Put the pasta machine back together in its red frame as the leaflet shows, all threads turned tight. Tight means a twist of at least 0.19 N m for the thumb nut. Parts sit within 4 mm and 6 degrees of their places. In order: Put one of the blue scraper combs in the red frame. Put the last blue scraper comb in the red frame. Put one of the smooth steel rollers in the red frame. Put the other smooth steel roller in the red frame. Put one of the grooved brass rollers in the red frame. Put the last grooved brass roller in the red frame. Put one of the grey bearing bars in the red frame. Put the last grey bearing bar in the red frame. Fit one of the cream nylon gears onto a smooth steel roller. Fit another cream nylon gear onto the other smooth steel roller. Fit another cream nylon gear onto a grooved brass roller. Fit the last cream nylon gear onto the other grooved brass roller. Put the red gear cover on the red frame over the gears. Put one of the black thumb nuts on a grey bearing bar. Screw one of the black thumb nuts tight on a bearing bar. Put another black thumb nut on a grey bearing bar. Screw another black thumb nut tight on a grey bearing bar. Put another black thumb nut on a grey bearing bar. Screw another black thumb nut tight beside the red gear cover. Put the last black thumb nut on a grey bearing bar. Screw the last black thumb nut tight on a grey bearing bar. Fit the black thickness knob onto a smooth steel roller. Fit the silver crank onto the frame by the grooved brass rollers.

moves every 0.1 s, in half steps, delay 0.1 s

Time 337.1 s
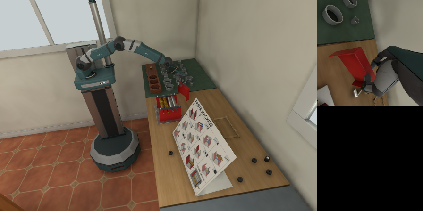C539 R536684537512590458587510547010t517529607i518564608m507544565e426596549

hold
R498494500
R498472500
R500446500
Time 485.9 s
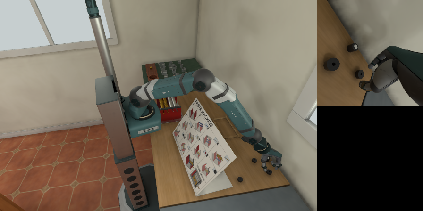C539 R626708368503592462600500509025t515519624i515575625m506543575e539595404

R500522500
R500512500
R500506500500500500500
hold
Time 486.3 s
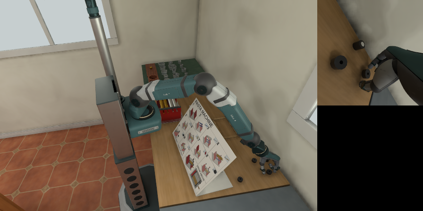C539 R626713368503592462600500509025t515519624i515575625m506543575e540598404

hold
Rt500504500i500496500
hold
Ri500496500
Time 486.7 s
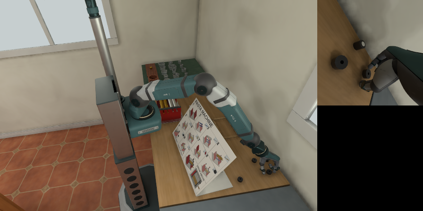C539 R626713368504592462600500509023t515520624i515573625m506543575e540599404

Rt500503500i500496500
Ri500496500
Rt500503500i500496500
Ri500496500
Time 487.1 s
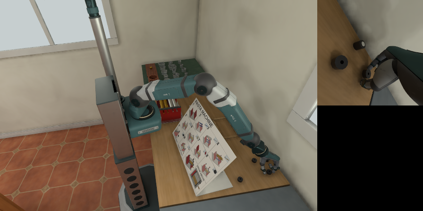C539 R626713368504592462600500509017t515524624i515569625m506543574e540599404

Rt500503500i500496500
Rt500503500i500496500
Rt500498500i500496500
Ri500495500
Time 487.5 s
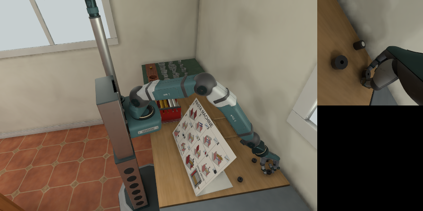C539 R626713368504592462600500509013t515526624i515565625m506543575e540599404

Rt500505499i500494498m500500499
Rt501514497i502488496m500500497
Rt502521495i503484494
Rm500500497
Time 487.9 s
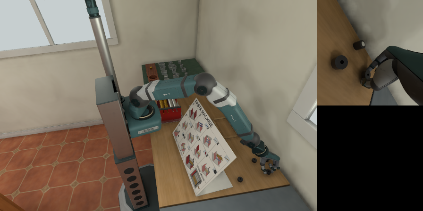C539 R626713368504592462600500509011t515527624i516561625m506544573e540599404

Ri502483494m500500497
R500498500t500512497i501488496m500500497
R500488500t500507499i501493498m500500497
R498476500m500500497
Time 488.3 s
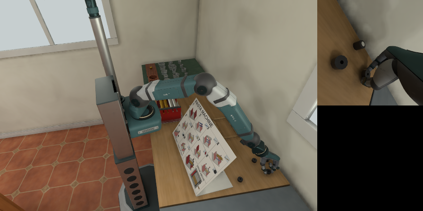C539 R626713368503592462600500509010t515528624i515561625m506544569e540599404

R498464500m500500497
R500456500m500500497
R502454500
R500458500m500500497
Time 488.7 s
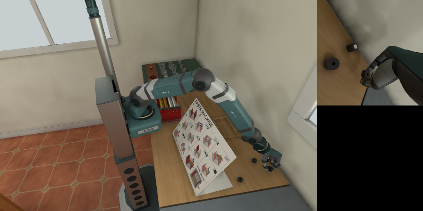C539 R626705368504592462600500509011t515527624i516561625m506544566e538594405

R500474500
hold
Rt501509498i501494498m500501499
R500500500
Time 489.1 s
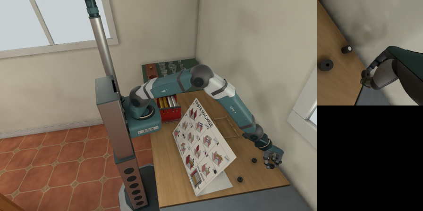C539 R626701368504592462600500509011t515527625i516561625m506544563e536590405

R499498504
R499496527500496500500
R498492555500490500500
R497488582500486500500
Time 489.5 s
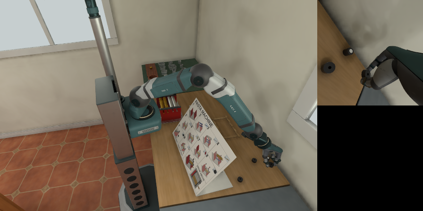C539 R626700372504592462599500511011t515527624i516562625m506545563e536589406

R496486596500484500500
R493486605500484500500
R491484607500482500500i501491498
R488484610500482500500
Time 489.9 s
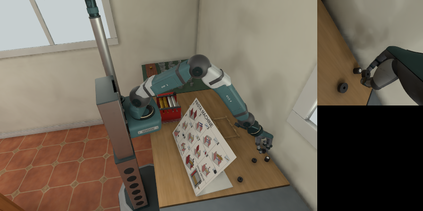C539 R624698392509592462597500523011t515527624i516562625m506545563e535583415

R482484611500482500500t501511497i502490497
R478484610500482502500t500509498i501492498
R475482608500482502500t501511497i502490497
R471480605500482502500t501512497i502488496
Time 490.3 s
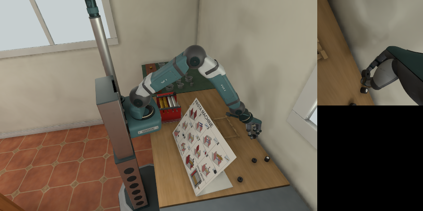C539 R620694414514592464593500536011t515528624i515562625m506545563e532577424

R466478604500482500500t501514496i502486495
R464478604502482500500t501516495i502484494
R461478605500480500500t502518495i503483494
R458478601500480502500i503483494
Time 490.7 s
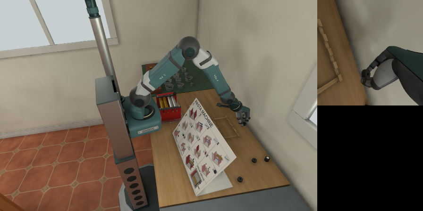C539 R613689435519592466588500548010t515528624i515561625m506545563e527570434

R453476598500480502500
R447476595500480502500
R442476594502480500500
R440476593502480500500
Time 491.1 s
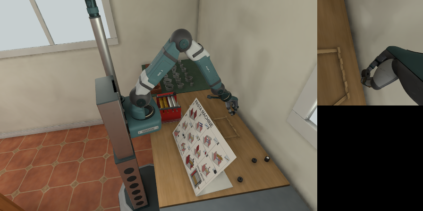C539 R603684455523592469580500561010t515528624i516561625m506545563e520564441

R440476591500480502500
R435474587500478502500
R428474585500478502500
R423474579500478500500
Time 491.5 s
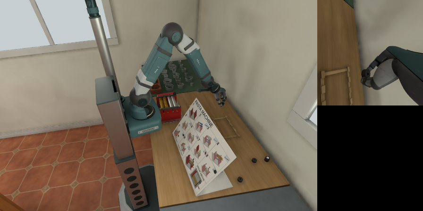C539 R590679473528592473569500572010t515528624i516561625m506545563e511558447

R421476578500478500500
R418480574500478502500
R414486571500478502500
R409492568500476502500
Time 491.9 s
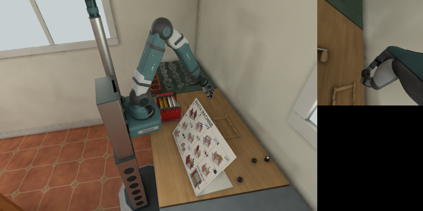C539 R573674488532592478557500582010t515528624i516561625m506545563e500553450

R406498562500476502500
R403500557500476502500
R402500551500476502500
R408500543500478502500
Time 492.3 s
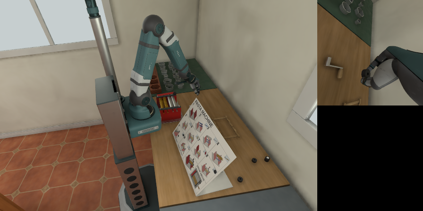C539 R554674500535592483541501591010t515528624i516561625m506545563e490550451

R423500535500482502500
R453502521500488502500
R481502510
Rt501515495i502486495
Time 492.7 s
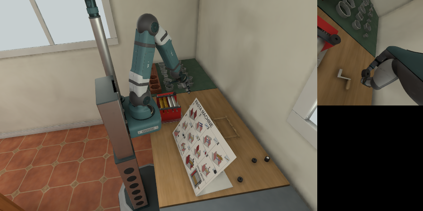C539 R541674505536592487531501595010t515528624i516561625m506545563e485548451

R498500502500500502500t501509498i501492498
Rt501507498i501494498
B499500499
B492500494
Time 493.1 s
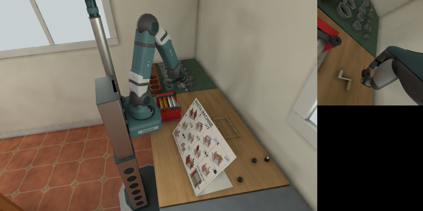C539 R541674506535593487531501595010t515528624i515562625m506545563e484548451

B480500485
R498498498 B466501475
B453501466
B444502460
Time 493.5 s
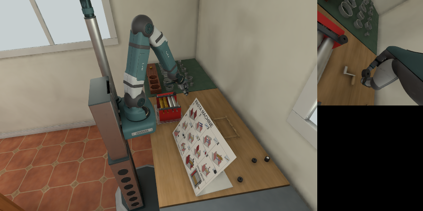C539 R536674498534593485536501593010t515528624i516563625m506545563e478548448

R500498498500500500500 B439502456
B438503455
B441502458
B448502463
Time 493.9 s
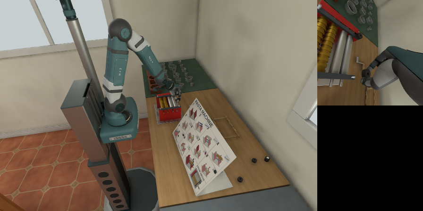C539 R519674480532593481548501588010t516528624i516563625m506545563e456548438

B459501470
R503502501 B472501479
B486500491
R503502501
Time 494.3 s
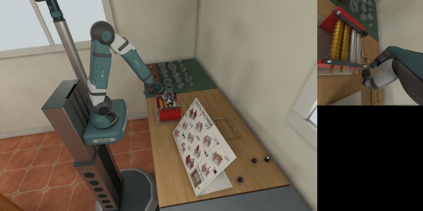C539 R508674471531593478555501584010t516528624i516563625m506545563e440548433

hold
hold
hold
R513504509
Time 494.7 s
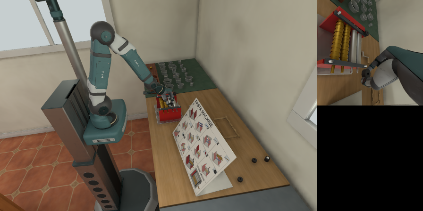C539 R508674471531593478554501584010t516528624i516563625m506545563e439548433

R532512520
R545518530
R552520535500498500500
R549518534
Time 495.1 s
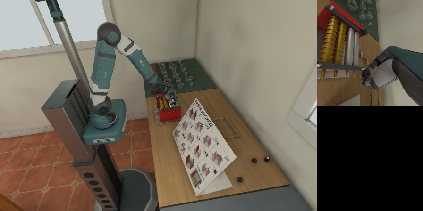C539 R515676476530593478554502584010t516528624i516563625m506545563e444551436

R542516529t500509498i501491498
R524508517t500507498i501493498
hold
hold
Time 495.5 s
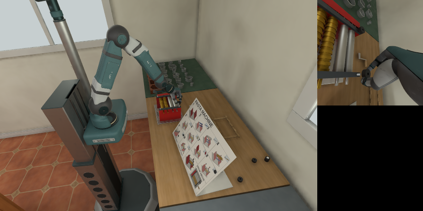C539 R522679481531593479554502584010t515528624i515563625m506545563e452555441

hold
R499508498503502496500
R501514497505504496500
R501514497
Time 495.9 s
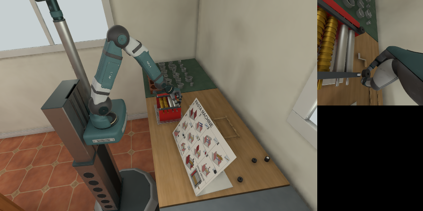C539 R522680481532593480554500584011t515528624i515562625m506545563e452555441

R500512500502502499500
R499512498
R499512498
hold
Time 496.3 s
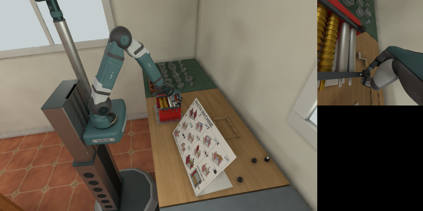C539 R522683480532593481555498583011t515528624i515562625m506545563e454557442

hold
hold
hold
R500500500
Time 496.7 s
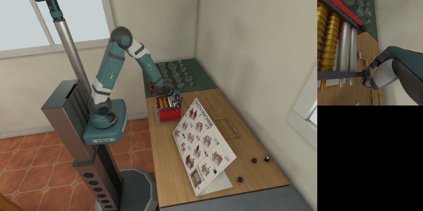C539 R522683480532593481555498583010t515528624i515563625m506545563e455557443

R500502500
R500506500504504503500
R500506500506510508500
R500504500508516512500t502509498i502491498
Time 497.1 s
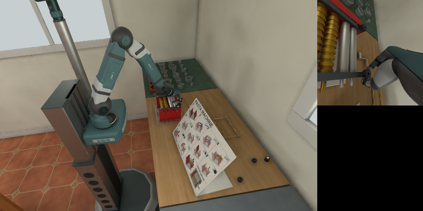C539 R522684481530593481557498582010t514528623i515563625m506545563e455557443

R500502500510522517500t503511498i502489497
R499502498513526518500t504513497i502487496
R499502498516530519500t504515496i502485495
R499502498516530519500t505516495i502483494
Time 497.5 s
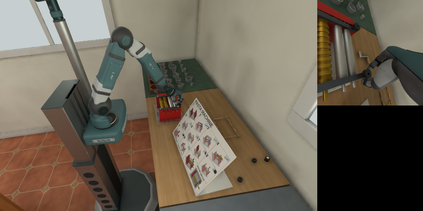C539 R522684480517598486570498571010t513529624i516563625m506545563e455557442

R499502498517530516500t506517495i503482494
R499502498518532514500
R498502496519532513500
R498504496519532511500
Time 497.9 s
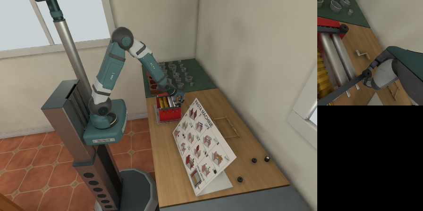C539 R522684480504600496584499554009t512529623i515562625m506545563e456557442

R499504498520532510500
R498502496520532510500
R496504497521532508500
R496504497521532508500
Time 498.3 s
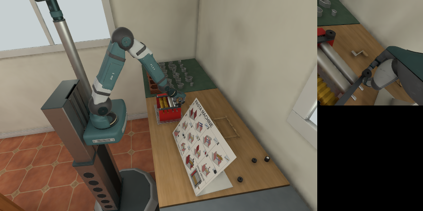C539 R522684480497599510594499533009t512530623i515563625m506545563e456557441

R496504497523530507500t508516495i503483494
R496504497524530504500
R496504497524528504500
R497504499521526503500
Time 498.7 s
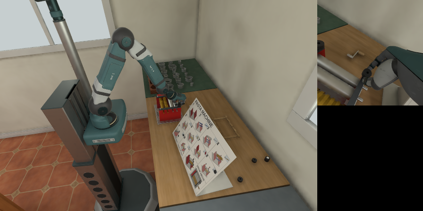C539 R522684480498596527599499511009t513530623i516563625m506545563e457557440

R497504499517520503500
hold
R497502504
hold
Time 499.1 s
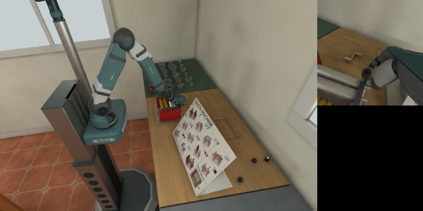C539 R522684479500593536600500500009t514530623i516563625m506545563e458558440

hold
Rt503508498i501491497
Rt500499500i500499500
R498502505497494499500i500501500
R499502507488484497500
R499502507480476496500
R501500506480474496500
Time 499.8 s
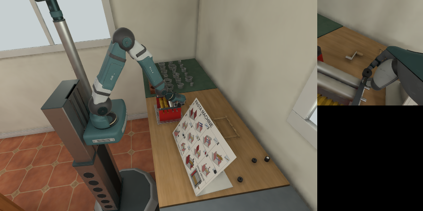C539 R522684480499595531600499507011t513529623i515566625m506545563e458558440

R501500506480474496500
R500500504480474496500
R500498504480474494500i501498500
R500498504480472494500i501497500
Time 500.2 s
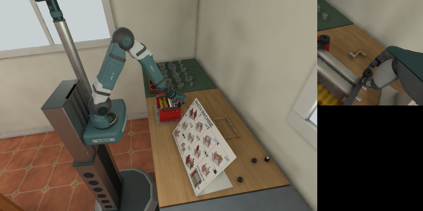C539 R522685480498599516597498526012t514529623i515566625m506545563e457558441

R498500505480472496500
R498500505480474496500i500498499
R493500517485476496500i500498499
R480500536493480499500
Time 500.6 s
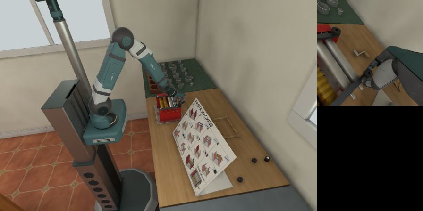C539 R522684481500600502589499545011t514529623i516565625m506545563e457557441

R473500531498488501500
R476500496500498500500i500501500m500499503
R494500463502508499500t501499501i500502501m500500504
R514498447502514499500i499503501m500498505
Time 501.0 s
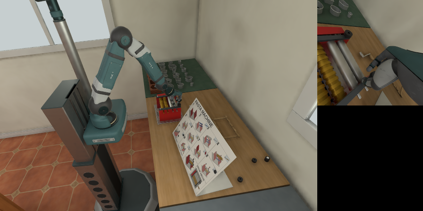C539 R517685483500600500586500550010t514529623i516564625m506544564e455557443

R532500451500514500500m500499507
R542502458499512503500i498493498m500500506
R539502484i499491498
R529500519500498500500i500497499
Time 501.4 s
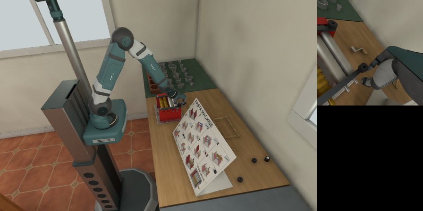C539 R524684475500600500590500543012t515528624i515567625m507543572e457557440

R509500542499492498500i500499500m500500502
R487498551500488500500t500499500i500501500
R470498548500488500500t505502500
R459500539502488499500t510506500
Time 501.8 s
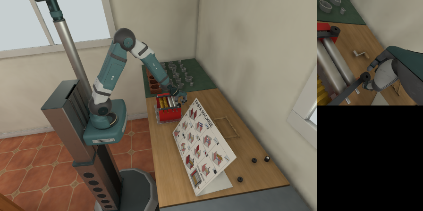C539 R524684483499600500588501548020t507520624i515566625m507543574e458559442

R461500512t509509499
R473500475500502500500t503504499
R494500454500508500500t499501500
R515500448500514500500t498499500
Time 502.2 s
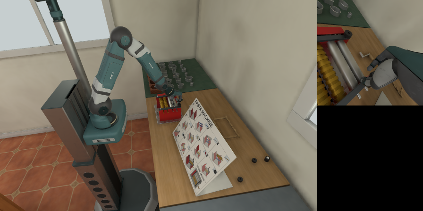C539 R517684482501600500587499550012t517529624i516568625m507543574e455557442

R530500452500514500500
R540502459501512502500i499492499
R539500484i500491499
R529500519500498500500i500497500
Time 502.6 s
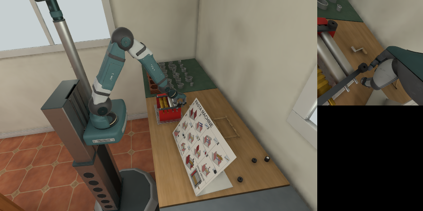C539 R524684475500600500590500543013t515527624i515567625m507543574e457557440

R509500542498492501500i500500501
R486500551500488500500i500501500
R470498548502486499500i500501500
R458500538502488499500t509508500
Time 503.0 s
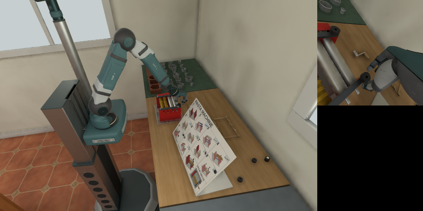C539 R524685483500600500588500548020t508519624i515566626m507543574e458559442

R461500512500494500500t508510500
R472500478500502500500t503504500
R492498455500508500500t499500500
R514500447500514500500
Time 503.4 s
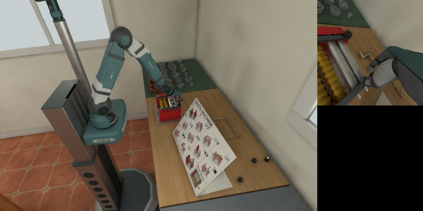C539 R517684483500600500586500551011t517529624i515566626m507544574e455557443

R532502451500514500500
R542502458501512502500i499492498
R540500486i500491498
R528500522500498500500i500497499
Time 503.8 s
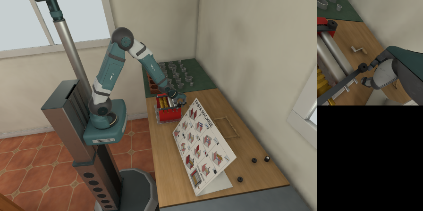C539 R524684475500600500590500543012t515528624i515567625m507544574e457557440

R509502542498492501500i500500501
R486498549500488500500i500501501
R469498546502486499500t505502500
R458500538501488497500t511507500
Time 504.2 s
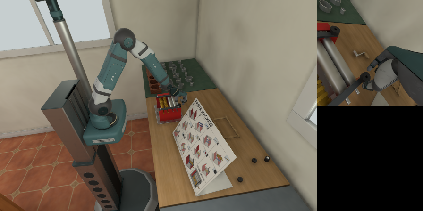C539 R524684483500600500588500548020t507520625i515566626m507543574e458559442

R462500514500494500500t509510499
R472500478501502502500t503504500
R492498455501510502500t499500500
R514500447500514500500
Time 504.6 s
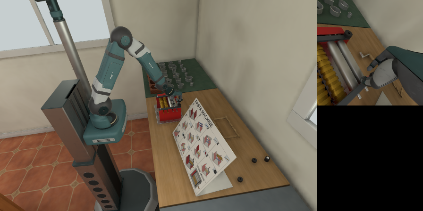C539 R517685483500600500586500550011t517529624i515566626m507543574e455557443

R532502451500514500500
R542502458500512500500
R539500484i499491498
R527500520498498501500i500497499
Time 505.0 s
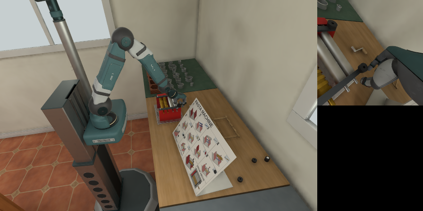C539 R524684475500600501590500543013t516527624i515567626m507543574e457557440

R509500542498492501500i500500499
R486498551500488500500i500501500
R470498548501486497500
R459500539501488497500t510507500
